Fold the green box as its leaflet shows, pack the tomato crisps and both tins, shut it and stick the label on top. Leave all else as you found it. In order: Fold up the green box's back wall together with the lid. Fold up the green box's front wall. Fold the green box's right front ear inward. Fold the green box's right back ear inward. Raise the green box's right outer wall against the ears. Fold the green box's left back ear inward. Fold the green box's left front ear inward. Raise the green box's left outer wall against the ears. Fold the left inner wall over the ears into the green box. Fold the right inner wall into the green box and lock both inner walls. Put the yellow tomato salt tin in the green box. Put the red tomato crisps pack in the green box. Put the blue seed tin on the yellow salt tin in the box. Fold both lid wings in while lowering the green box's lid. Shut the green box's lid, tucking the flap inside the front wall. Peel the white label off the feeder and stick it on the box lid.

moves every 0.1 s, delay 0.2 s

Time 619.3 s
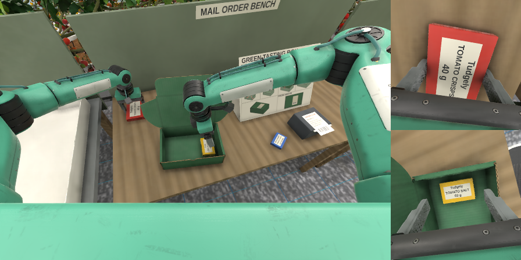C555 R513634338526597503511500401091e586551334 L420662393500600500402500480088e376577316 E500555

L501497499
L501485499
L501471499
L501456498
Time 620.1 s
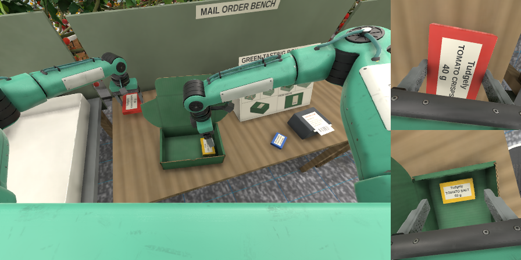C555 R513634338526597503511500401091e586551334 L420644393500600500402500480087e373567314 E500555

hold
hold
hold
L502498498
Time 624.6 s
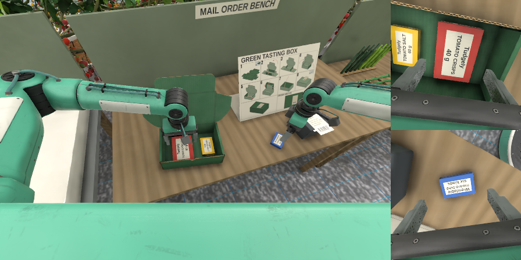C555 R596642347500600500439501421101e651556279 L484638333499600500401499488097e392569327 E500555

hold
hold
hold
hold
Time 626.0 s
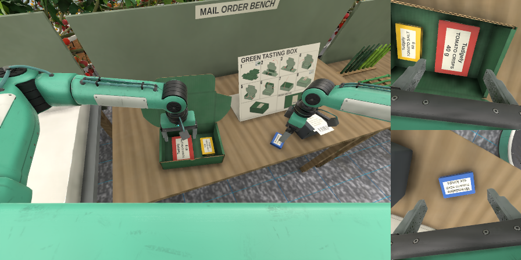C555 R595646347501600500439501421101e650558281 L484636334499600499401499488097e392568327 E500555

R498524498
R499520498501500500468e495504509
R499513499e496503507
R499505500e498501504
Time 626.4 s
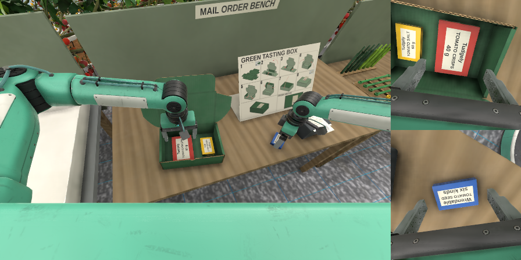C555 R595658347500600500440500420101e649561284 L484636334499600499401499488097e392568327 E500555

Re499501502
hold
hold
R499498499
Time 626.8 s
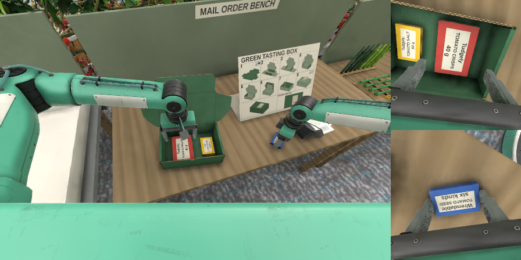C555 R595660347500600501440501420074e648561285 L484636334499600499401499488097e392568327 E500555

R500487499
R500473499
R499459499
R499452499
R499466499
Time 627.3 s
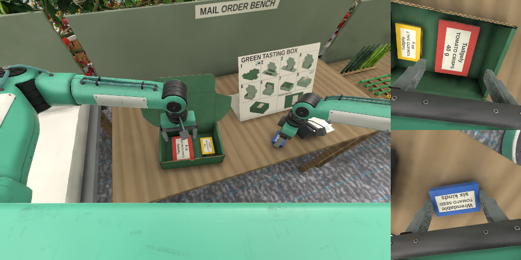C555 R595650347500600501440501420074e650558281 L484636333499600499401499488097e392568327 E500555

R499487499
hold
hold
hold
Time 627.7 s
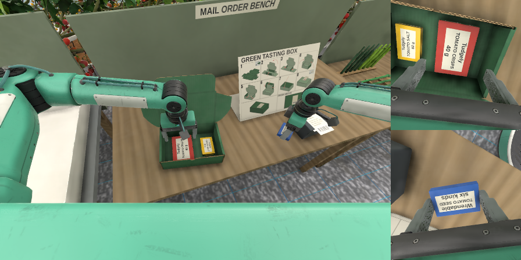C555 R595642347500600501440501420074e651556279 L484636334499600499401499488097e392568327 E500555

hold
R472495496500493500500e491495517 L481491502
R444492493500486500500e482495533 L462482506e464486482
R432490492500483499500e476496542 L452479509e459482477
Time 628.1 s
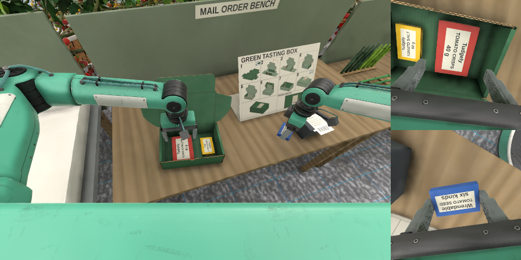C555 R586641346500600501446501416074e649556281 L478633335499600500401499488097e388567326 E500555

R432491492500483500500e471497544 L453479508
R434491492500483501500e469497543 L456479508
R436491492500483501500e463496544 L459477509500502500484
R435491492500483500500 L467468514500509500500
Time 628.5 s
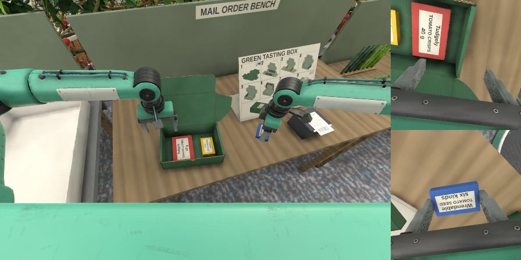C555 R562638344501600501466501406074e639554300 L462626338500600499401500488097e372561315 E500555

R435491493500484500500 L476459519500518500474
R435491493500484501500 L479457525501525501500
R435492492500483501500e448498537 L477460529501529501479
R437494492500484500500e445497534 L475466532500532501500
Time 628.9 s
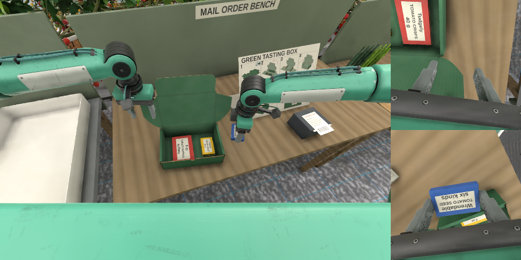C555 R534635341500600501490501400074e620553318 L450610347500600500401500512059e365553308 E500555

R444499493500486500500e450503527 L473471533500534500500
R466518496500491501500e466514516 L473473534500534500500
R488536498e484521507 L476473531501532501500
R501541499 L487481519501520501500
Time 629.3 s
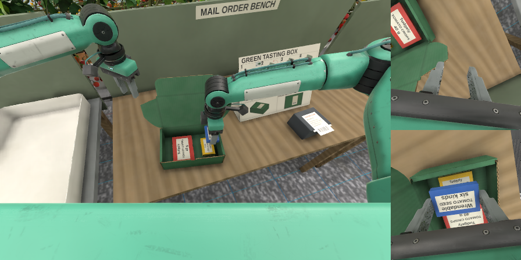C555 R512636338501600500510500401074e600555330 L438597362500600499418501557040e364549306 E500555

R503539499
R502530499
R501521499500500500510
R501511499500500500508 L500500499500501500500
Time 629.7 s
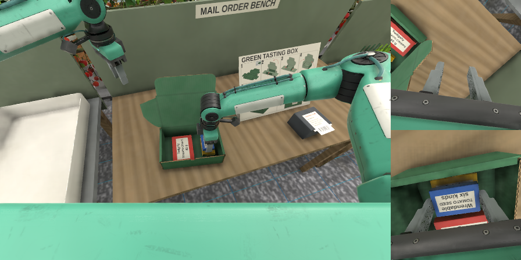C555 R511652338500600500511500401074e597564330 L434592367500600500429500571040e363547306 E500555

L501499499
hold
R501495499
R501481499
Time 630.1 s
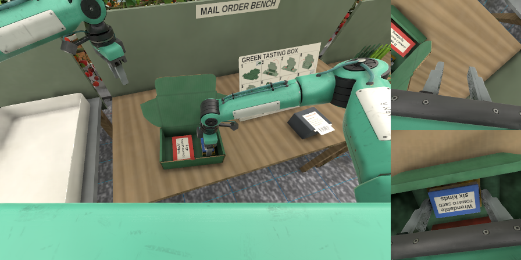C555 R511655338500600500511500401082e597566330 L434592367500600500430500571040e364547306 E500555

R500465499
R501453499e506471499
R503446500500500500460
R513443502500500500460
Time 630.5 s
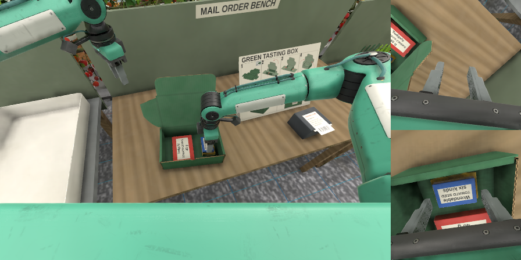C555 R511643338500600500511500401082e599558330 L434593367500600500430500571040e364547306 E500555

R523448502500500500470
R518467501
R507488500
hold
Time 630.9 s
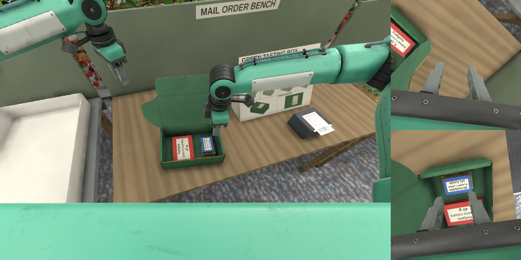C555 R518623339499600501510501401040e607547325 L434593367500600500430500571040e363548307 E500555

hold
hold
R501500498
hold
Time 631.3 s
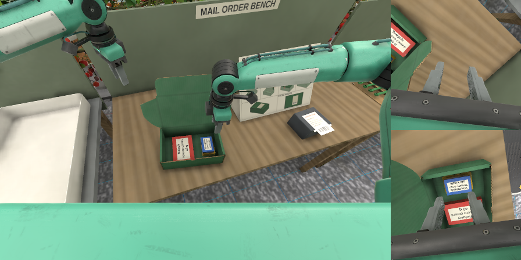C555 R518622339500600500511500401040e608547325 L434593367500600500430500571040e364547306 E500555

hold
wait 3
R502500499 L502499499
hold
hold
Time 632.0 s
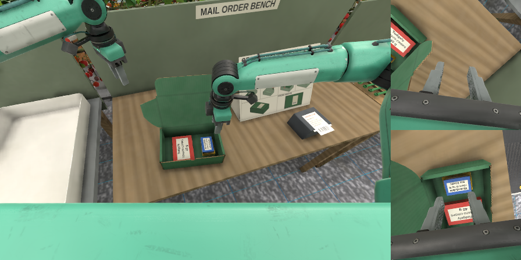C555 R518623339500600500511500401040e608547325 L435593367500600500430500571040e364547306 E500555

hold
B499500500
B492496501
L501498498 B479490502
B465484504
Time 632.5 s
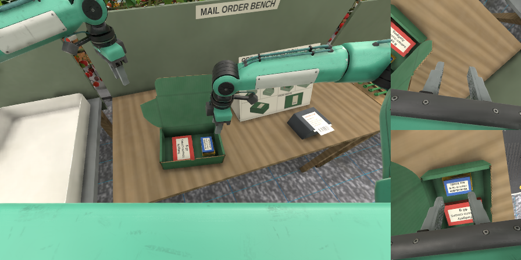C555 R518623339500600500511500401040e608547324 L435593366500600500430500571040e364547306 E500555

B456480505
R502497496 B452478505
B454479505
B463483504
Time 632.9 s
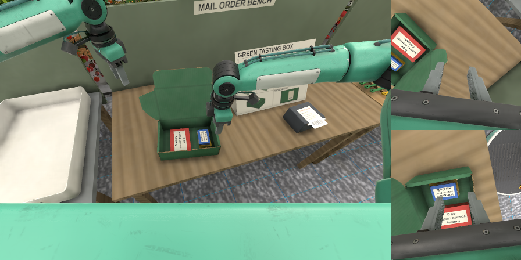C555 R518622339500600501511501401040e609547322 L435592366500600500430500572040e365547303 E500555

B476489502
L499502503
hold
hold
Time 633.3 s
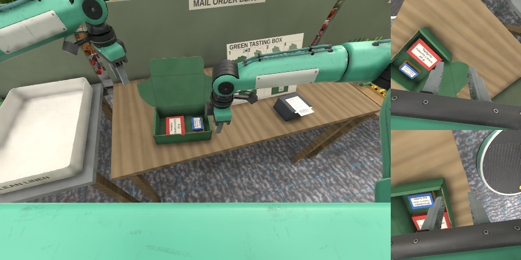C555 R518623340499600501511501401040e607548327 L434592368499600500430499571040e363548309 E500555

hold
hold
hold
hold
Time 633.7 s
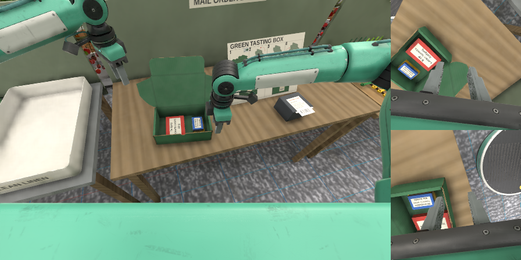C555 R518623339500600500511500401040e608547324 L435593367500600500430500571040e364547306 E500555

hold
hold
hold
R502488519498500502500 L502501515500513493500
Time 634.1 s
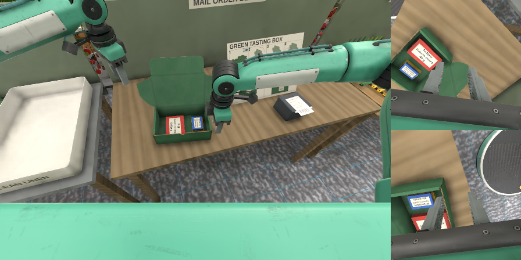C555 R518623339500600500511500401040e608547325 L435593367500600500430500571040e364547306 E500555

R504477539495500505500 L504503533499527486500
R505471548494500506500 L504506541497532483500
R505469546494499505500 L503510540496531484500
R504466543494499505500e491493504 L503521535495530486500
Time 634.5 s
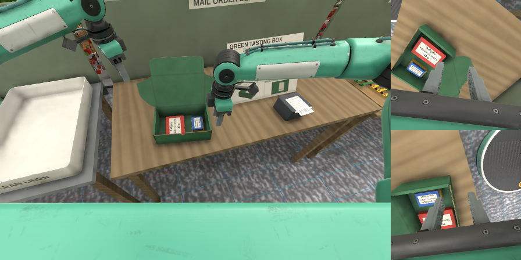C555 R519615353494600494511495401040e609547324 L436594378516599494456512589040e367552311 E500555

R504466542494500505500e488492505 L503530529494526488500
R504469544495500505500e483497508 L502522517496516492500
R504474546494500505500e478500510
R504483548494500505500e470505514
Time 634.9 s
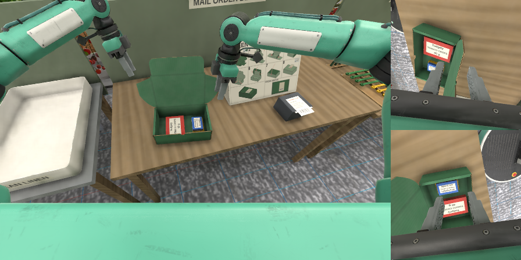C555 R521602370487598486512488402040e604544326 L437604390528594479492524597040e378559319 E500555

R505495549494500505500e463510516
R504512548494500505500e458519516
R504524543495500505500e455523516
R503519525
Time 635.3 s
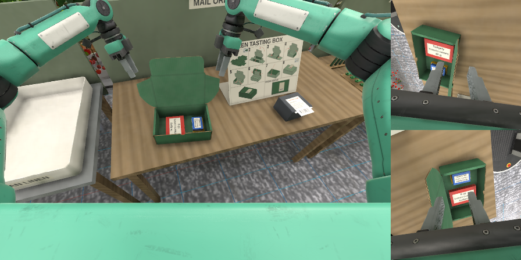C555 R523598394479594475514478404040e590548332 L437604391528593478494524597040e378559319 E500555

R502508506500500500500
hold
hold
hold
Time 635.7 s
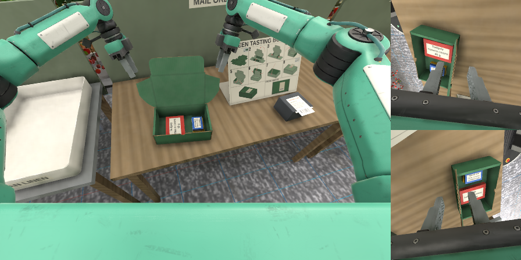C555 R524603400476593472515475404040e584552334 L437604390528593478494524597040e378559319 E500555

R500500500
L500500500
hold
L501499499
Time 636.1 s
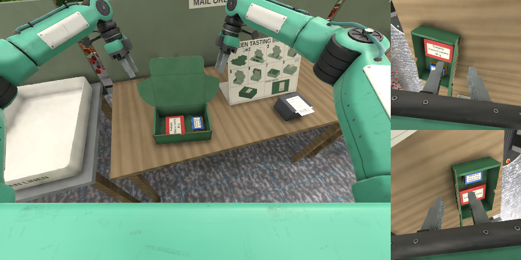C555 R523604400477593473515476404040e583552334 L437604391528593478494524597040e378559319 E500555

hold
hold
hold
R497512493501501500500 L504513495501502500500
R494525488502503500492 L508525491502503500492e499510499
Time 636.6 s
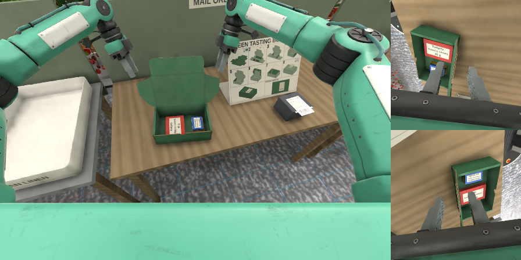C555 R524604400477593473515476404040e584552334 L437605391528593478494524597040e378559319 E500555

R495528488 L509528491
R496522491501501500473 L508522493501501500478
R497511495 L504512496
R500502498500501500488 L501502498500500500488
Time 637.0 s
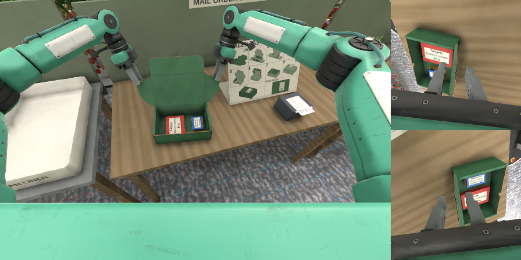C555 R521614397476594475512478403012e588557333 L440615388528594479497522597012e377563318 E500555

R501498498 L500497498500499500500
R501498498500502500500 L500497498500498500500
R501497497500504499500 L500497498500496501500
R502497496501508498500 L501496496501493501500
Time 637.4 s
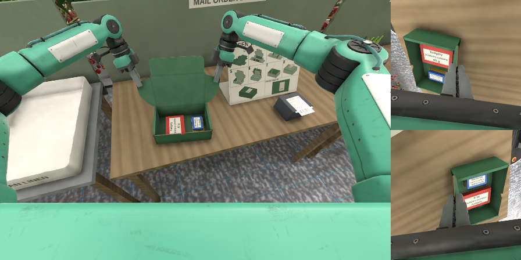C555 R521615396476594476510478403002e588557333 L440616387528594479495523597002e377564318 E500555

R501497490503515497500e515492495 L502496490503485503500
R501496485505522496500e523487492 L504495485504477504500
R500495482506526496500e524487491 L505495482505474504500
R499497482505527496500e520489491 L506496483505473504500
